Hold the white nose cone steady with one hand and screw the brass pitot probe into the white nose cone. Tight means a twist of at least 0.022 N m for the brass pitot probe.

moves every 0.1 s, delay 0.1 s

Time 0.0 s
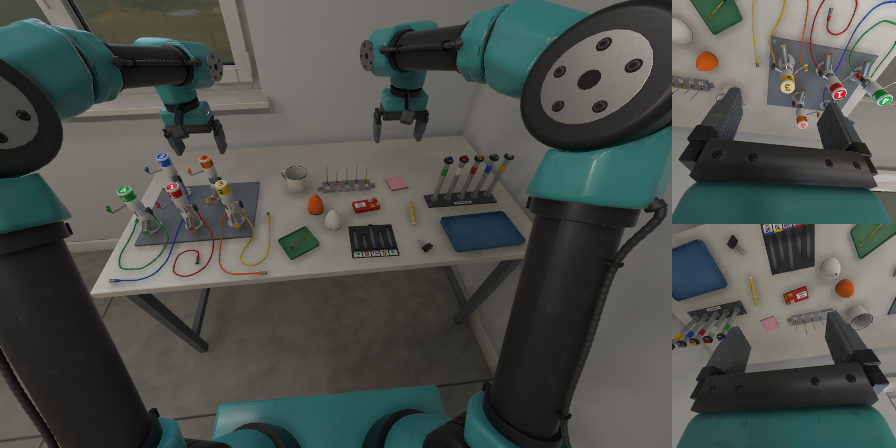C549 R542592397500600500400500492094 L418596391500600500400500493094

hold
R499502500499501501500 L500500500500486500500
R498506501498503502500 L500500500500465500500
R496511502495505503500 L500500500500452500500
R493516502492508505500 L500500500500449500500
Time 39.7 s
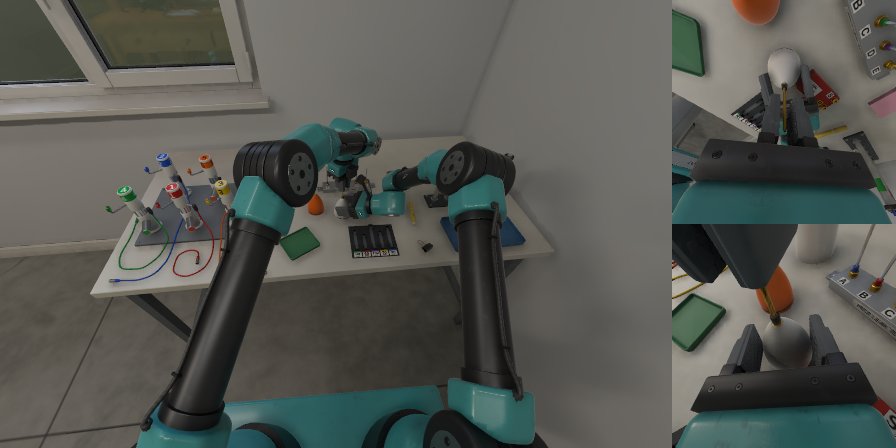C549 R507675421412534534536500593058 L508652421500600500555500583013

L500500500500448500500
L500500500500448500500
L500500500500448500500
L500500500500448500500
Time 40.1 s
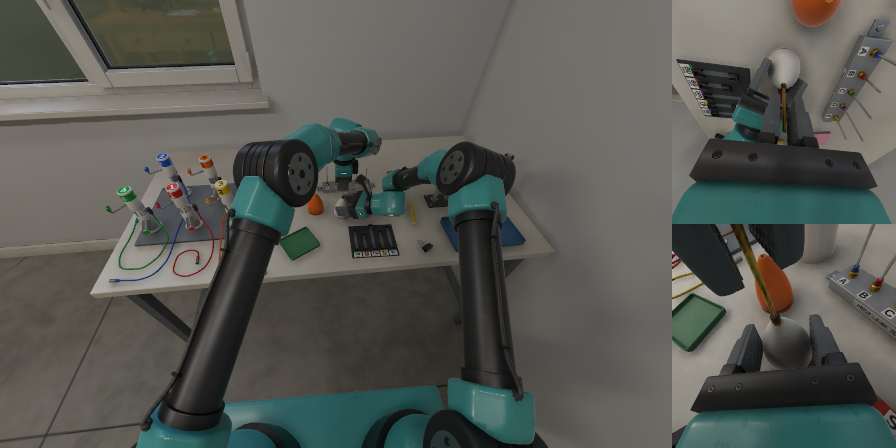C549 R507675421412534534536500593058 L508652421500600500478500598013

L500500500500448500500
L500500500500448500500
L500500500500447500500
L500500500500449500500
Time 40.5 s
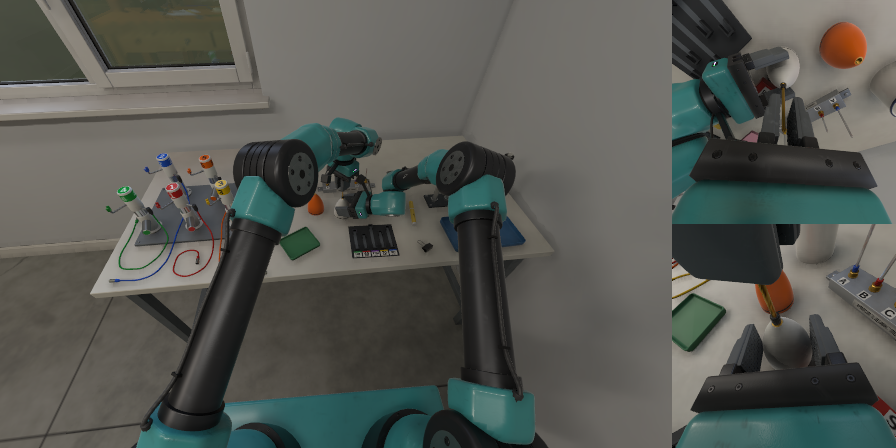C549 R507675421412534534536500593058 L508652421500600500415500553013

L500500500500448500500
L500500500500448500500
L500500500500447500500
L500500500500448500500
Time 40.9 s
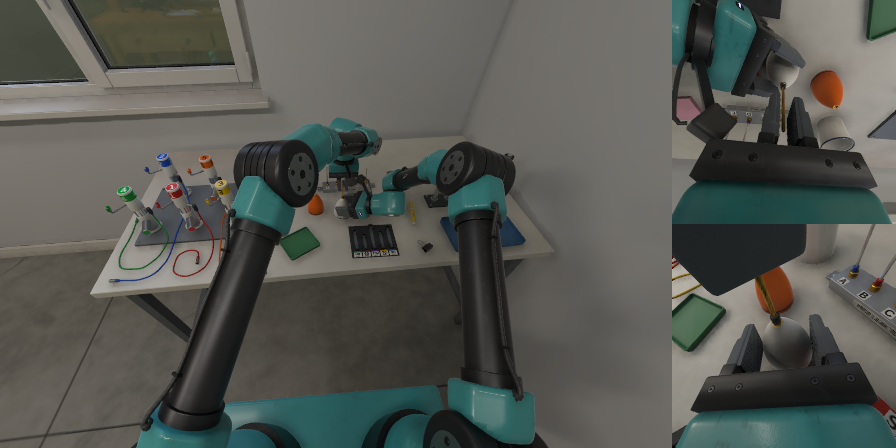C549 R507675421412534534536500593058 L508652421500600500403500476013

L500500500500449499500
L500499500500448500500
L500499500500447500500
L500500500500447500500
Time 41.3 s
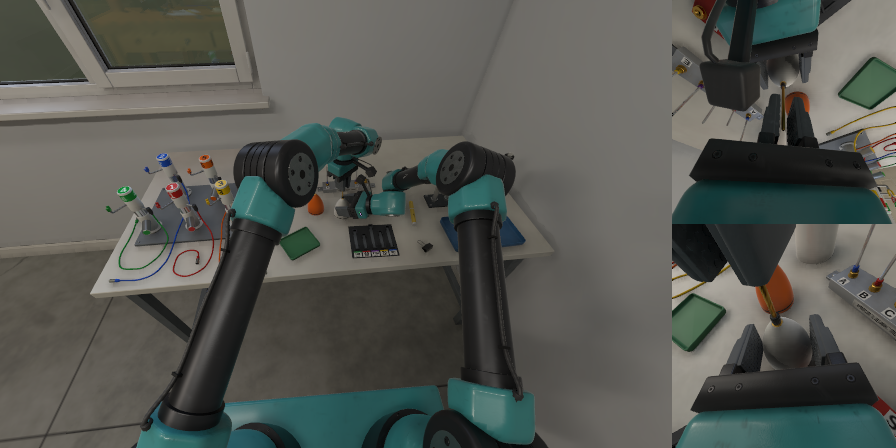C549 R507675421412534534536500593058 L508652421500600500449500414013

L500500501500448500500
L500500501500449500500
L500500500500448500500
L500500500500448500500
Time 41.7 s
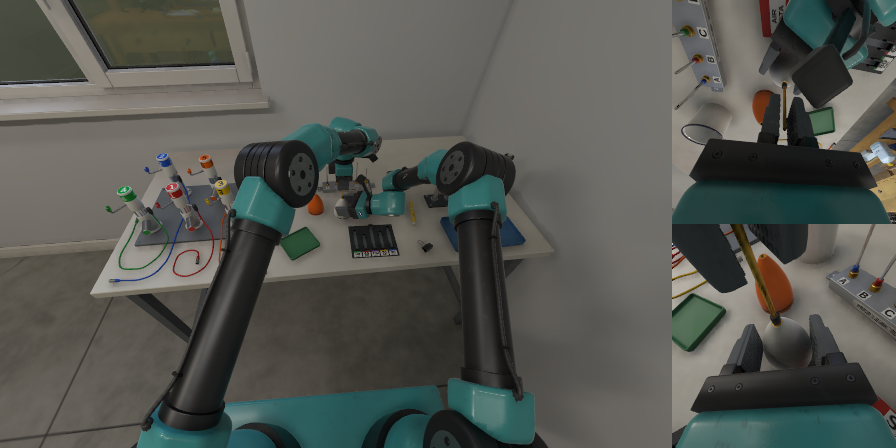C549 R507675421412534534536500593058 L508652421500600500516500401013

L500500500500448500487
L500500500500464500500
L500500500500489500500
L500500500501516500500
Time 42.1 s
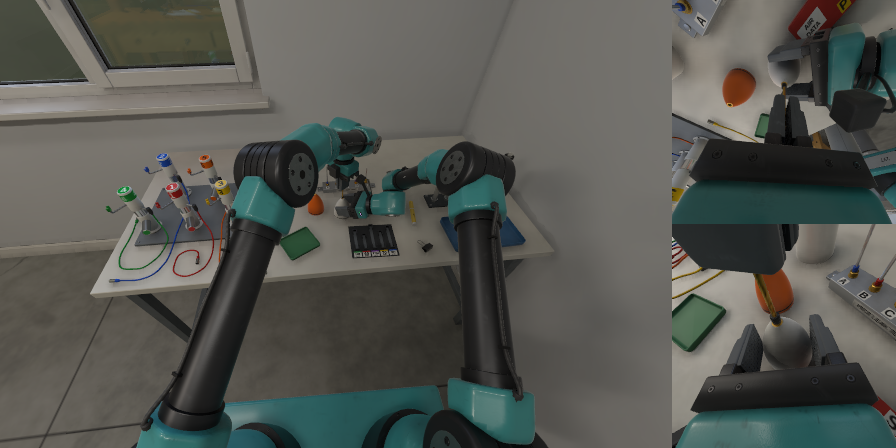C549 R507674421412534534536500593058 L508652421500600500569499428003

L500500500501538500500
L500500500500549501500
L500500500500552501500
L500500500500552500500
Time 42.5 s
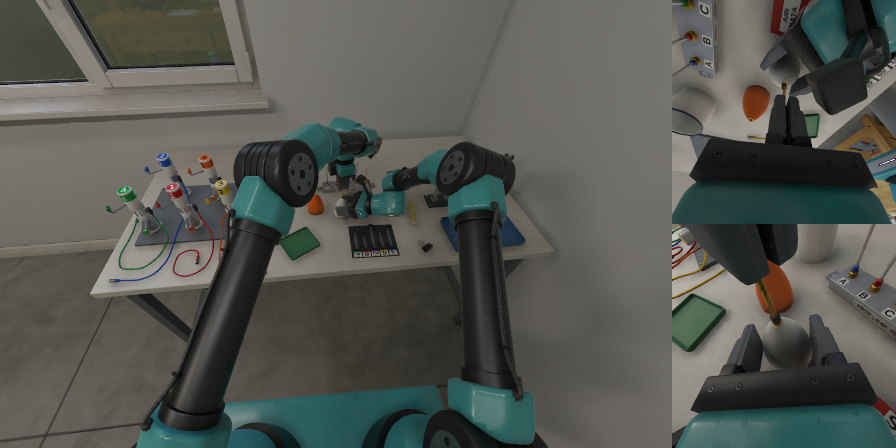C549 R507675421412534534536500593058 L508652421500600500510500400003

L500500500500552500500
L500500500500552500500
L500500500500553500500
L499500500500552500500
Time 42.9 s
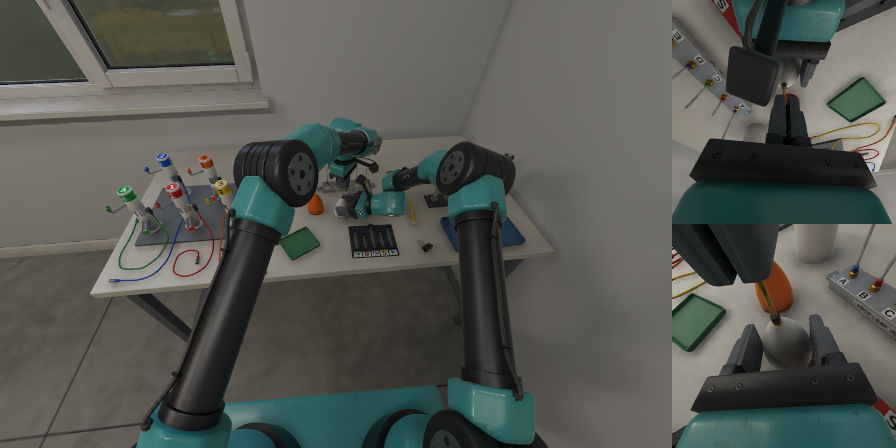C549 R507675421412534534536500593058 L508652421500600500435500424003

L499500500500552500500
L500500500500552500500
L500500500500552501500
L500500500500552501500
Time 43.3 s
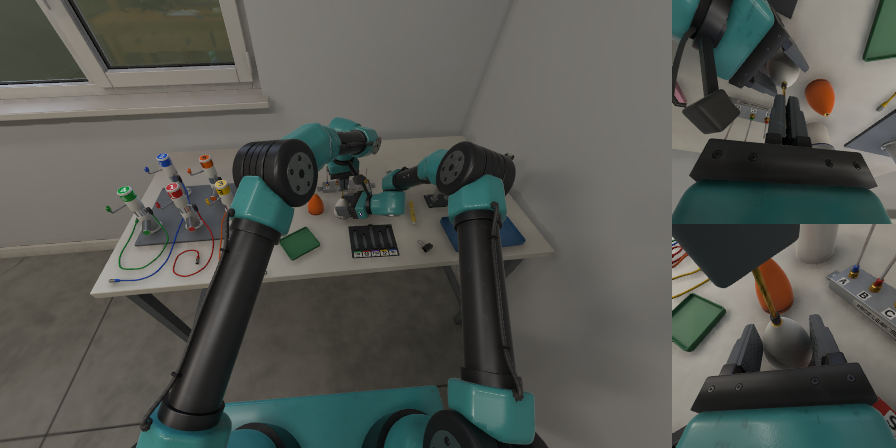C549 R507674421412534534536500593058 L508652421500600501400500492003

L500500500500553501500
L499500500500552501500
L499500500500553501500
L499500500499552501500
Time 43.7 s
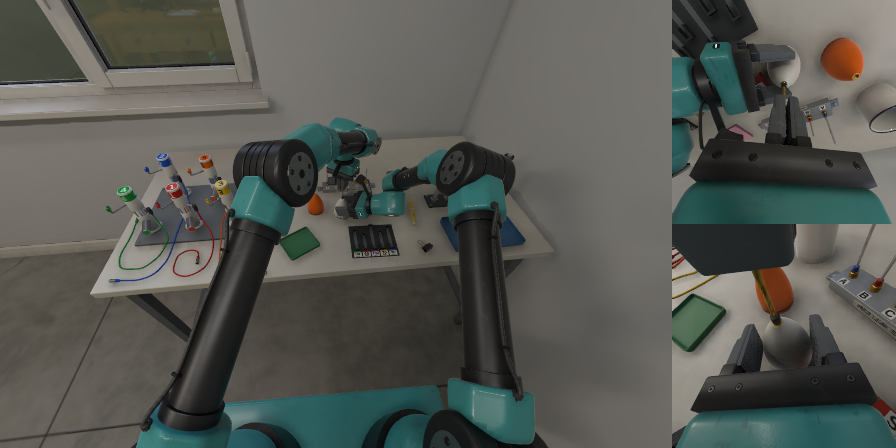C549 R507675421412534534536500593058 L508652421501600501419500558003

L500500500500553501500
L500500500500553501500
L499501500500552501500
L499500500500552500500
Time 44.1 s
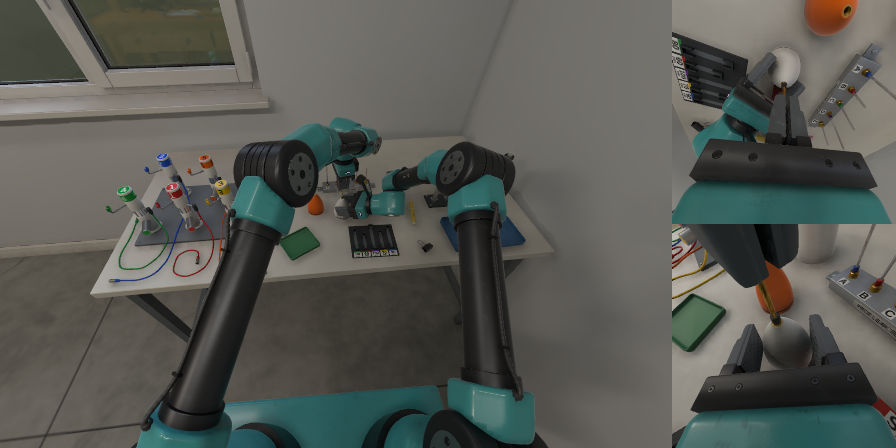C549 R507675421412534534536500593058 L508652421500600500496500600003

L499500500500551500500
L500501500500552501500
L500501500500553501500
L500501500500552500500
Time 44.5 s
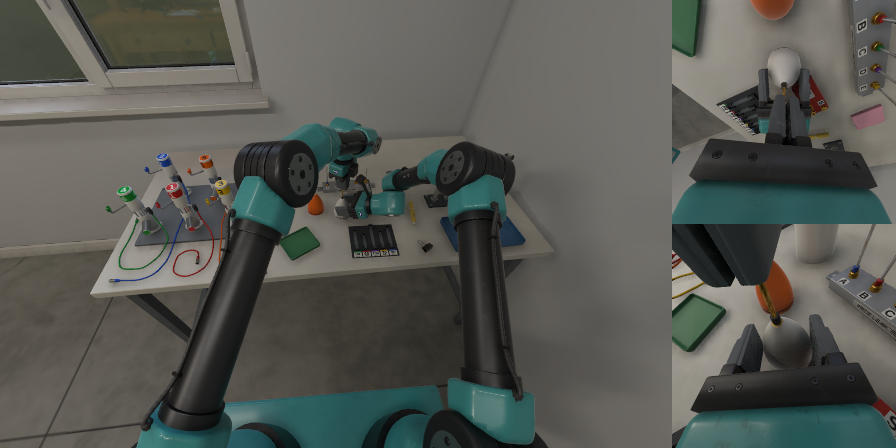C549 R507675421412534534536500593058 L508652421500600500568500573003

L499501500500552500500
L500501500500551500500
L500501500500552500500
L500501500500552500500
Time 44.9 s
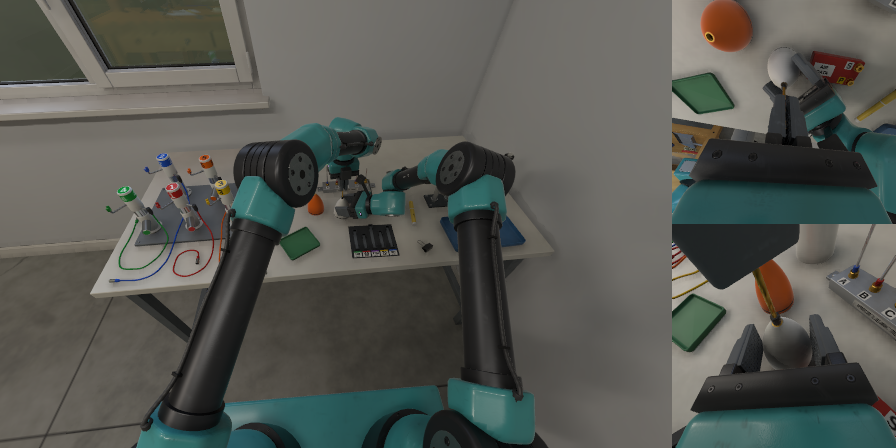C549 R507675421412534534536500593058 L508652421500600500600500502003

L500501500500545500500
L499501500500526500500
L499501500500508500500
hold
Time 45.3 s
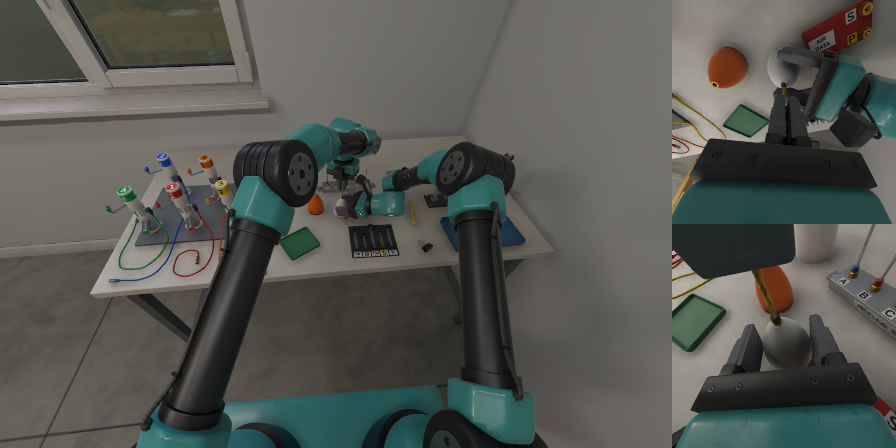C549 R507675421412534534536500593058 L508652421501600500592499460003

L500501500
L500501500500498501510
L500501500500495501500
L500500500500486500500
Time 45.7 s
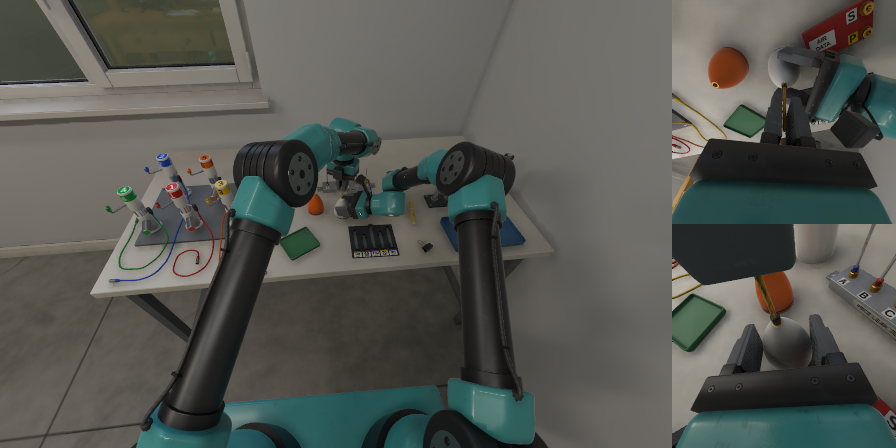C549 R507675421412534534536500593058 L508652421500600500593500463013

L500499500500469500500
L500499500500455500500
L500500500500449500500
L500500500500447500500
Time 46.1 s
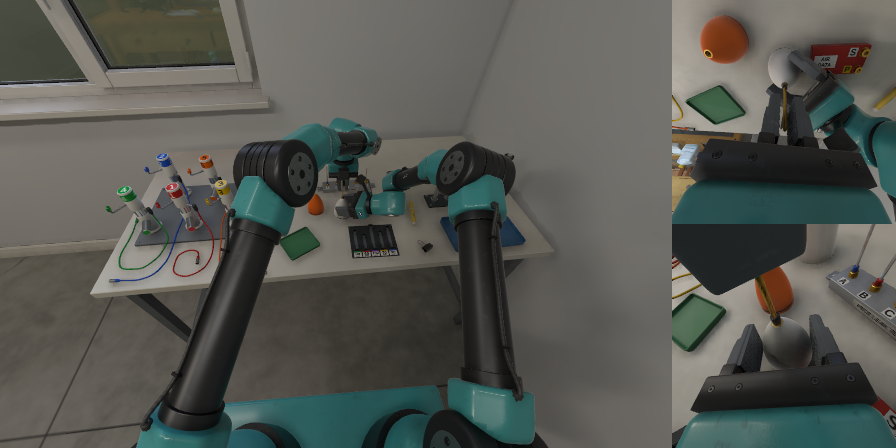C549 R507675421412534534536500593058 L508652421500600500597500523013

L500500500500447500500
L500500500500447500500
L500500500500448500500
L500500500500448500500
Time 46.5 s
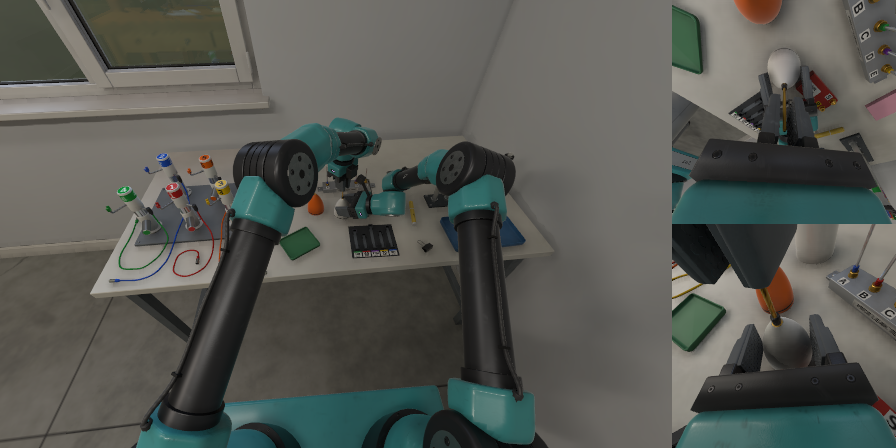C549 R507675421412534534536500593058 L508652421500600500552500586013

L500500500500448500500
L500500500500448500500
L500500500500447500500
L500500500500448500500
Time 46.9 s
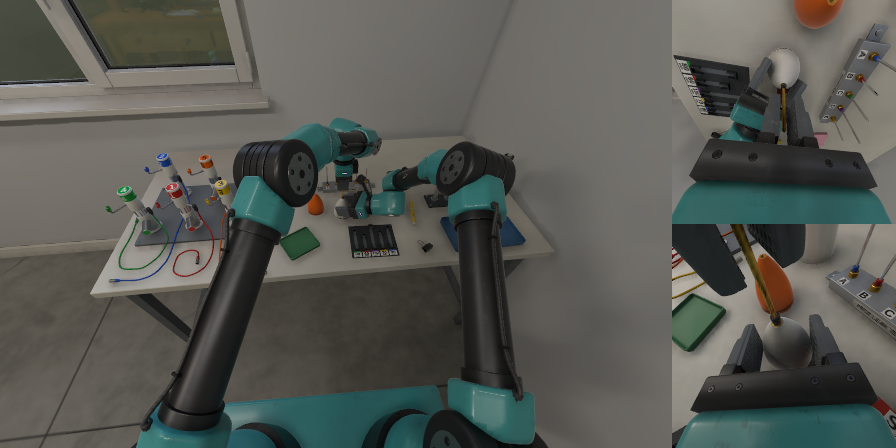C549 R507675421412534534536500593058 L508652421500600500475500597013

L500500500500448500500
L500500500500447500500
L500499500500448500500
L500499500500448500500
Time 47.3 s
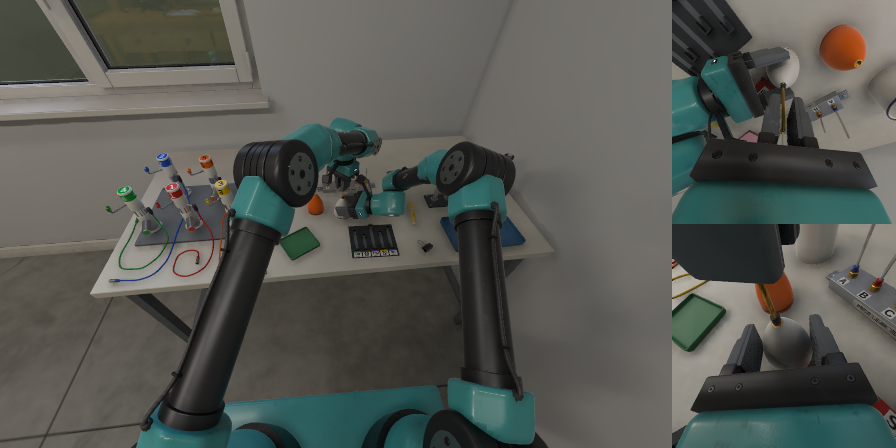C549 R507675421412534534536500593058 L508652421500600500413500549013

L500500500500448499500
L500500500500447499500
L500500500500448500500
L500500500500449500500
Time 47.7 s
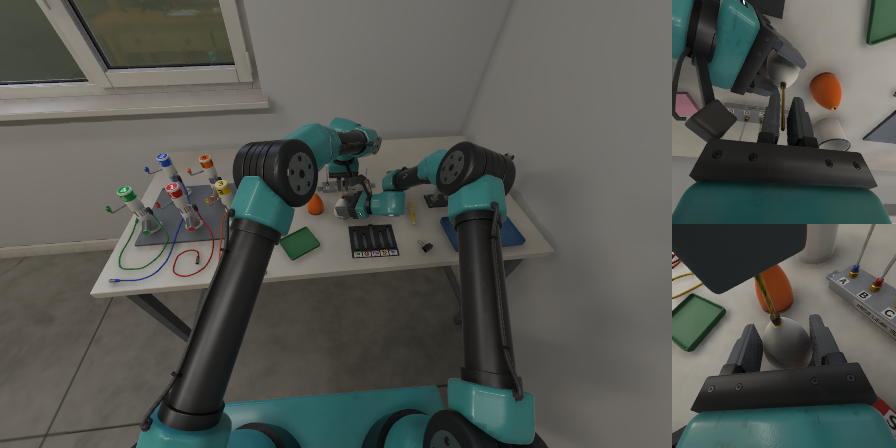C549 R507675421412534534536500593058 L508652421500600500404500472013

L500500500500448500500
L500500500500447500500
L500500500500448500500
L500500500500448500500
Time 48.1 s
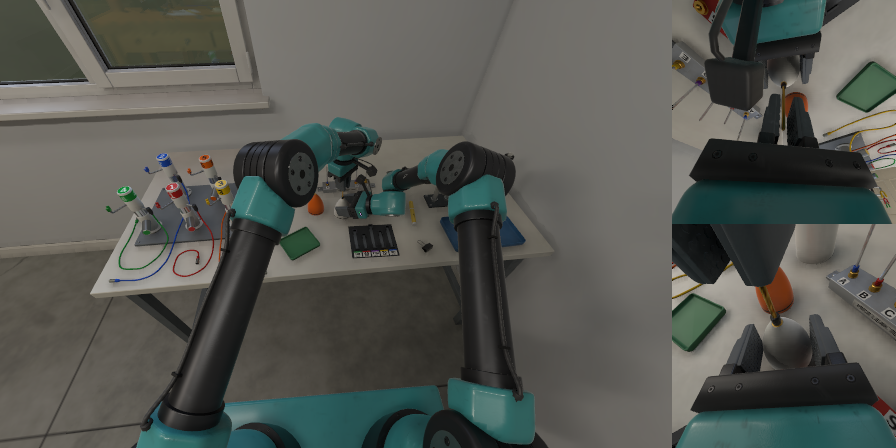C549 R507675421412534534536500593058 L508652421500600500453500412013

L500500500500448500500
L500500500500448500500
L500500500500447500500
L500500500500448500500
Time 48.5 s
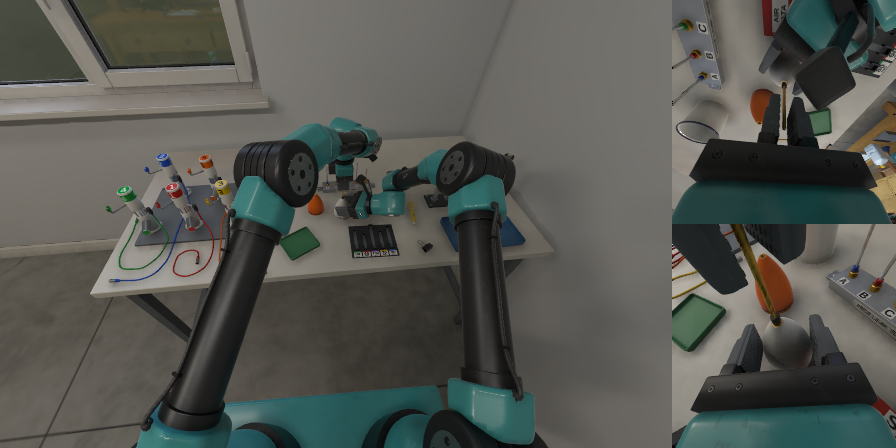C549 R507675421412534534536500593058 L508652421500600500530500405013

L500500500500449500487
L500500500500469500500
L500500500500495500500
L500500501500521500500
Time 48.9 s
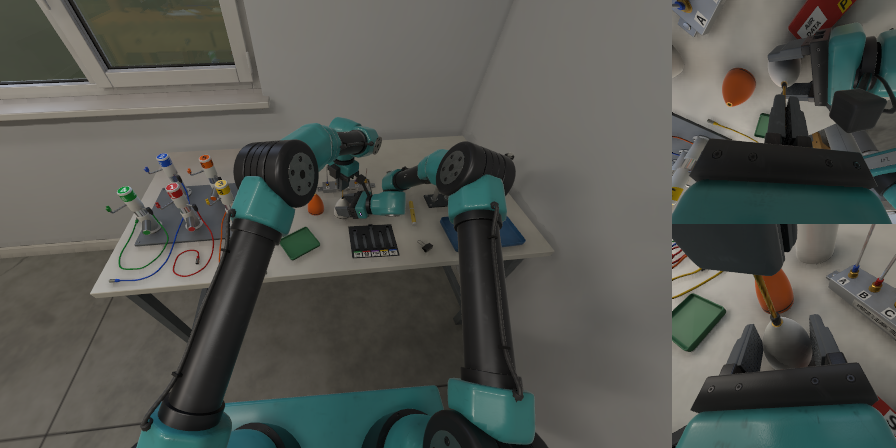C549 R507675421412534534536500593058 L508652421500600500569500427003

L500500501500541500500
L500500500501551500500
L500500500501552500500
L500500500500552500500
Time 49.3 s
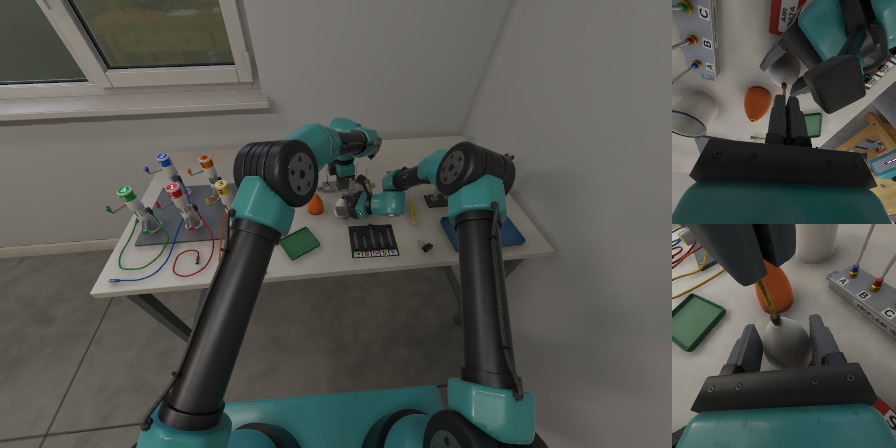C549 R507675421412534534536500593058 L508652421500600500506500400003

L500500500500552500500
L500500500500552500500
L500500500500552500500
L500500500500553500500
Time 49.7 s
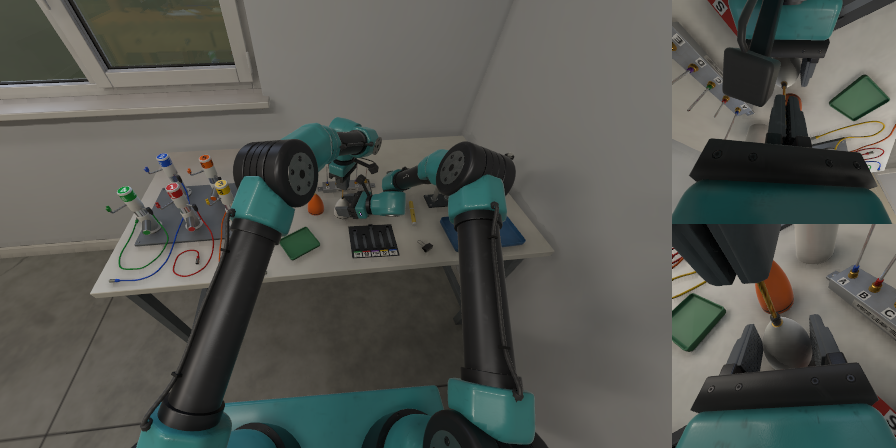C549 R507675421412534534536500593058 L508652421500600500432500426003

L500500500500552500500
L500500500500552500500
L500500500500553501500
L499500500500553501500
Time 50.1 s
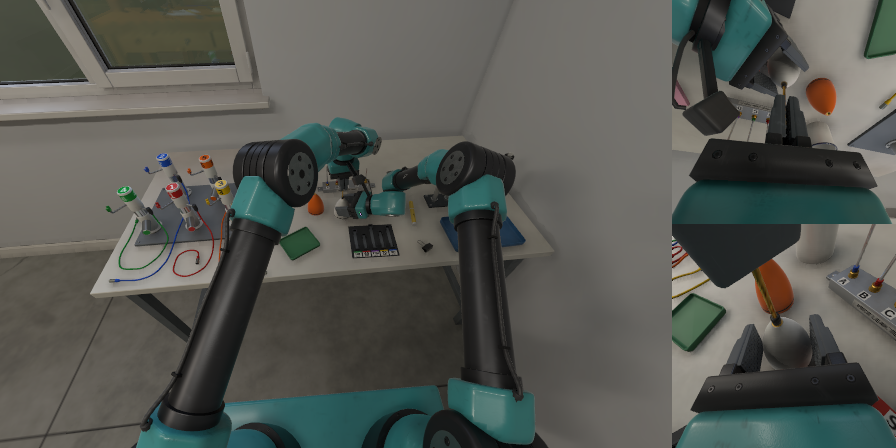C549 R507675421412534534536500593058 L508652421500600501400500497003

L499500500499552500500
L499500500500551501500
L500500499500551501500
L500500500500553501500
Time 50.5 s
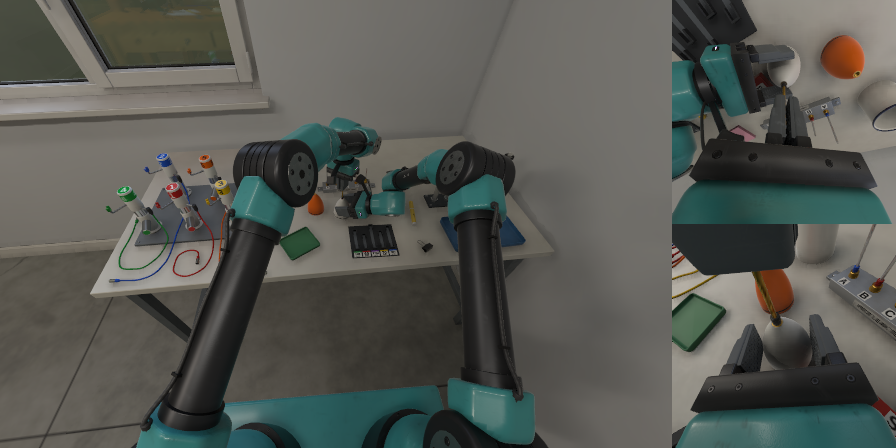C549 R507675421412534534536500593058 L508652421501600500428500569003

L499500500500552501500
L499500500500552501500
L499500500500552500500
L500500500500552500500
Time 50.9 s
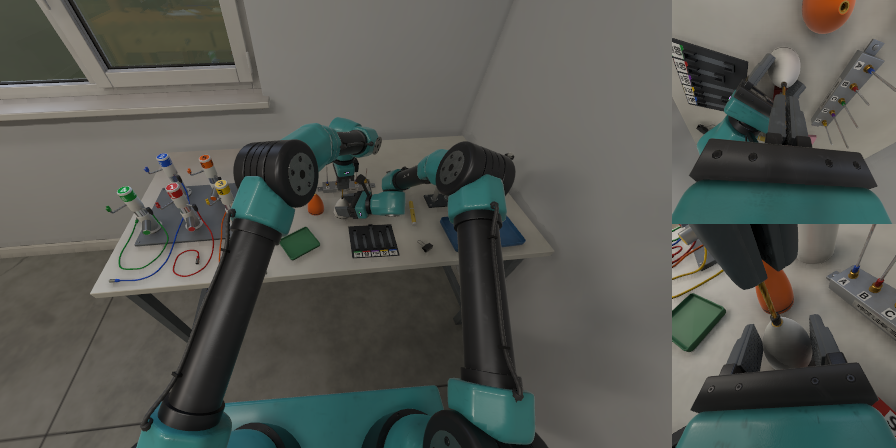C549 R507674421412534534536500593058 L508652421500600500499500600003

L500500500500553500500
L500500500500552501500
L499500500500552500500
L499501500500552500500
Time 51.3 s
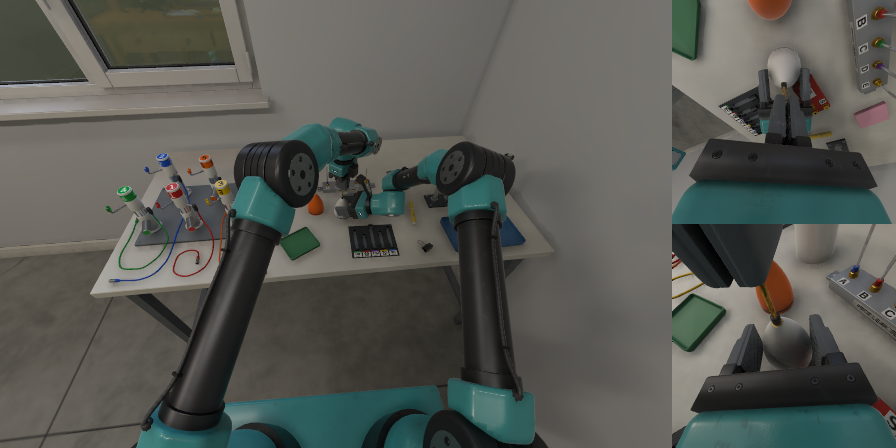C549 R507674421412534534536500593058 L508652421500600500571500570003

L499500500500552500500
L500501500500552501500
L500501500500553501500
L500501500500552500500
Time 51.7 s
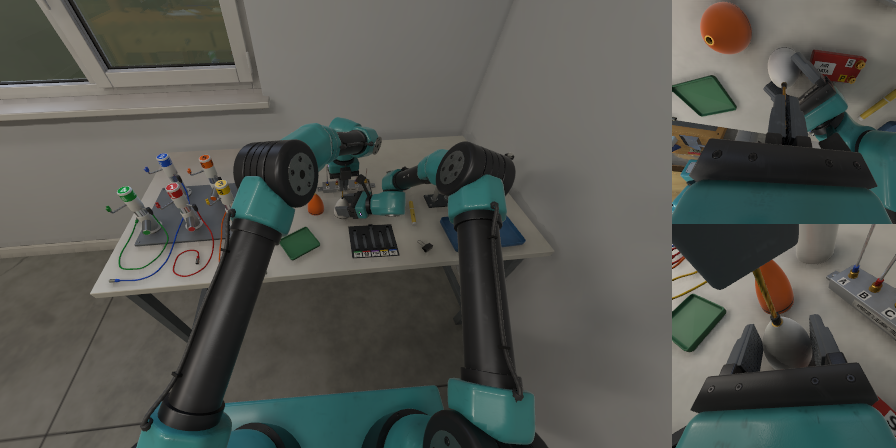C549 R507674421412534534536500593058 L508652421500600500600500498003

L499501500500542500500
L499500500500522500500
hold
hold
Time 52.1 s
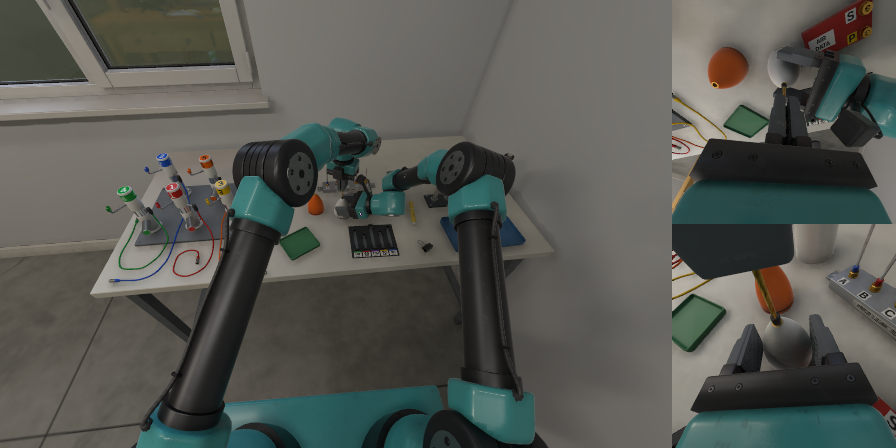C549 R507674421412534534536500593058 L508652421501600500592499460003

L500501500500496501510
L500501500500489501500
L500500500500472501500
L500499500500457500500
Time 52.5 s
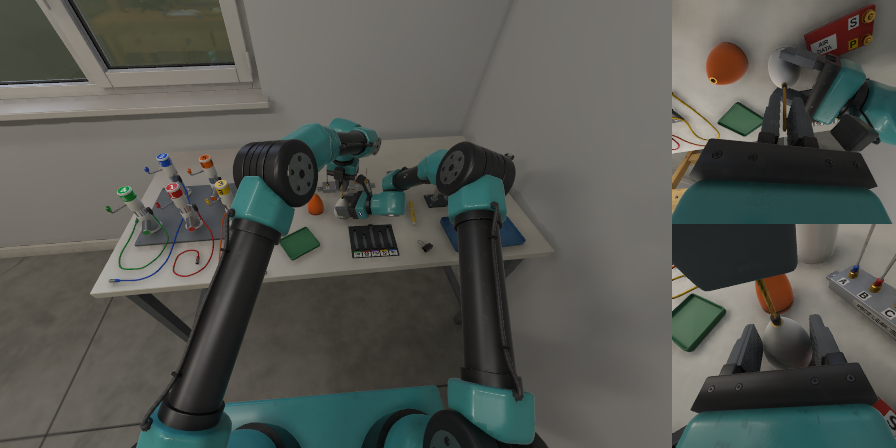C549 R507674421412534534536500593058 L508652421500600500596500473013

L500500500500451500500
L500500500500449500500
L501500500500449500500
L500500500500449500500
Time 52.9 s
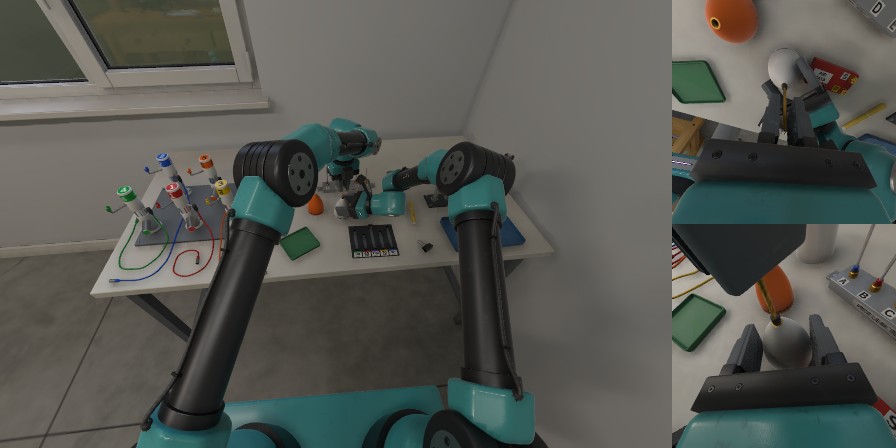C549 R507674421412534534536500593058 L508652421500600500584500554013

L500500500500448500500
L500499500500448500500
L500500500500449500500
L500500500500448500500
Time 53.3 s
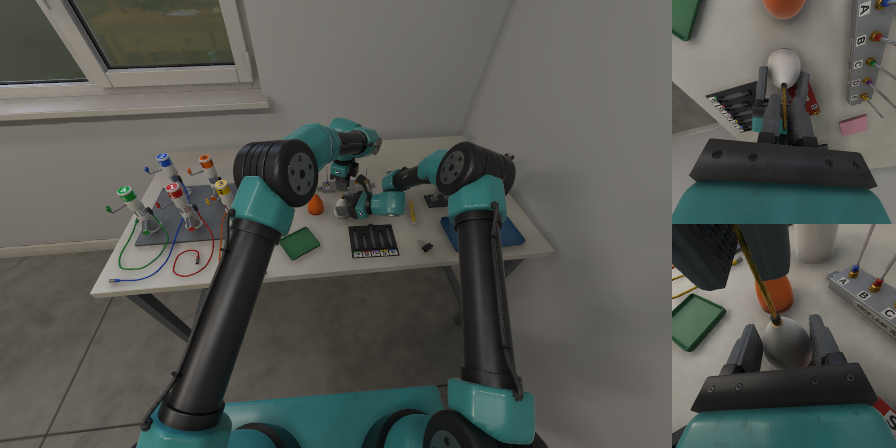C549 R507674421412534534536500593058 L508652421500600500520500598013

L500500500500448500500
L500500500500449500500
L500500500500449500500
L500500500500449500500
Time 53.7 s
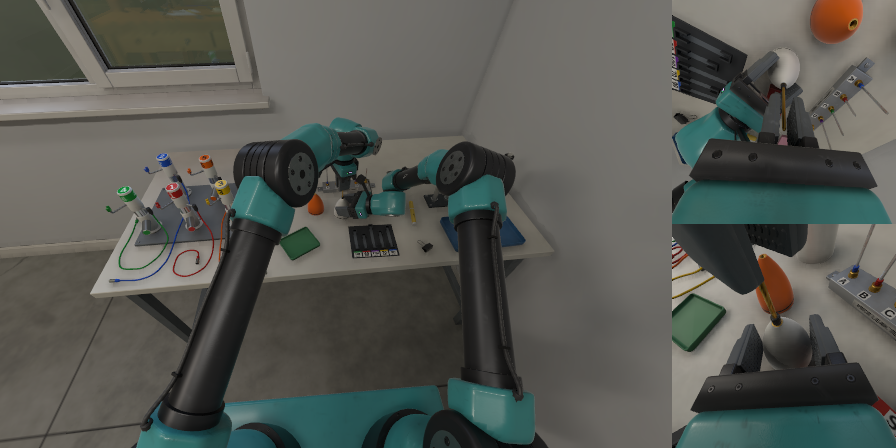C549 R507674421412534534536500593058 L508652421500600500445500583013

L500500500500449500500
L500500500500448500500
L500500500500448500500
L500500500500453499487
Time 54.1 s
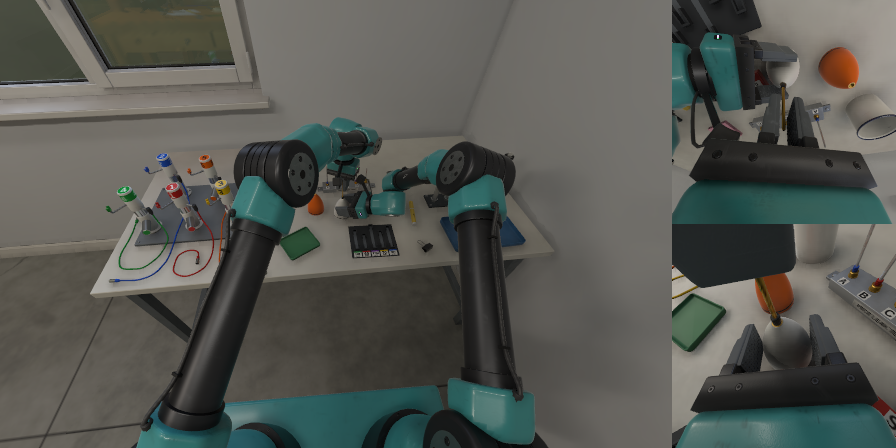C549 R507674421412534534536500593058 L508652421500600500404500529013

L500500500500474499500
L500500500500500500500
L500500500500524500500
L500500500500541500500
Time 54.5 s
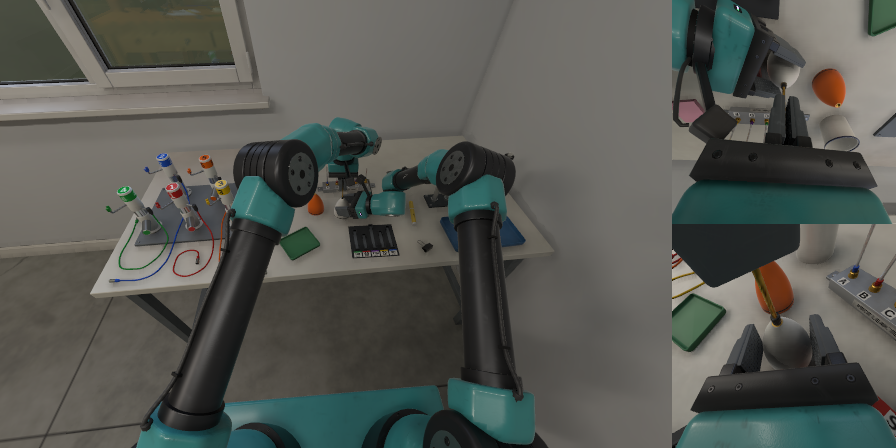C549 R507674421412534534536500593058 L508652421500600500401500513003

L499500500500547500500
L500500500500548501500
L500500500500548501500
L500500500500548501500
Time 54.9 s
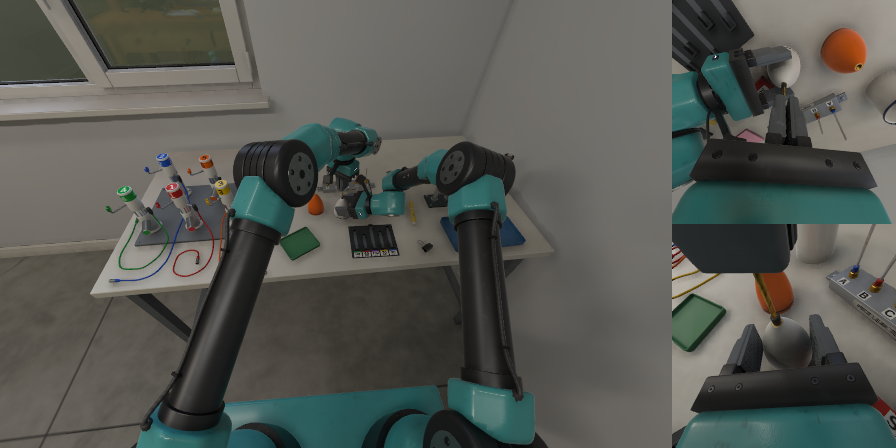C549 R507675421412534534536500593058 L508652421500600500434500575003

L499500500500549500500
L499500500500548500500
L499500500500547501500
L500500500500547501500
